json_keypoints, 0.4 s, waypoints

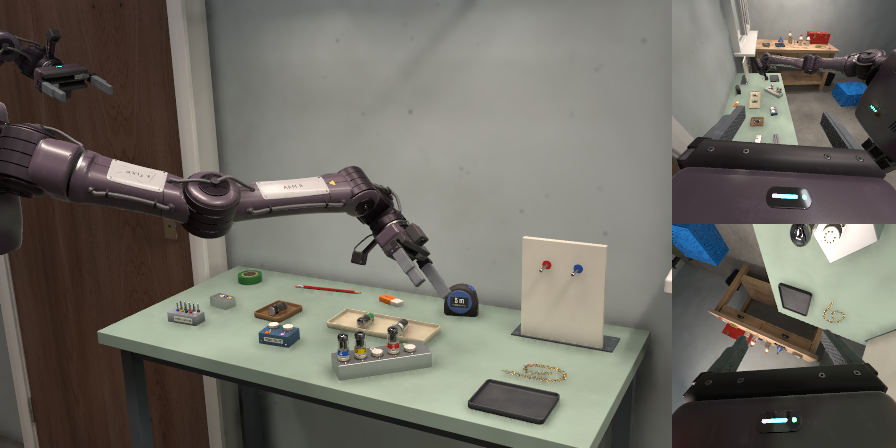R 489 -749 1009, -35 -74 -57, 87 -4 -48, 108. L 496 102 1343, -15 -94 -31, -99 16 -3, 110. Camera -727 -1313 1489, 82 51 -26, 52 -85 -5
{"right": {"points": [531.1, -659.9, 1077.8, 433.7, -746.9, 1040.1, 545.1, -751.5, 978.3]}, "left": {"points": [514.2, 214.4, 1380.8, 432.3, 112.5, 1341.5, 560.5, 91.1, 1345.0]}}

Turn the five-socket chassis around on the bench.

{"right": {"points": [517.8, -648.8, 1085.9, 464.6, -755.0, 1031.7, 557.8, -732.5, 994.0]}, "left": {"points": [513.8, 214.3, 1380.7, 432.0, 112.3, 1341.5, 560.2, 91.0, 1345.1]}}
